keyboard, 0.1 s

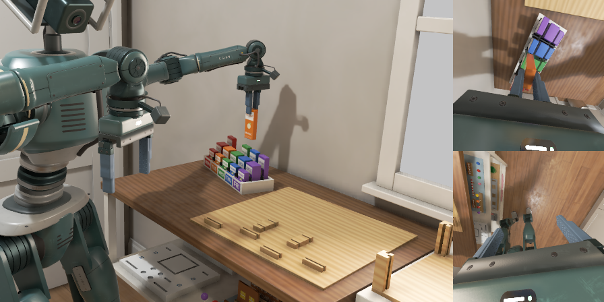R -171 344 942, 0 100 0, -39 0 -92, 110. L 107 397 1806, 0 100 -1, -79 0 -62, 18. Base. Camera 647, 1 29 96, 100 -4 0

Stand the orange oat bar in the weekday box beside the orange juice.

L> a9 w19 e4 x1
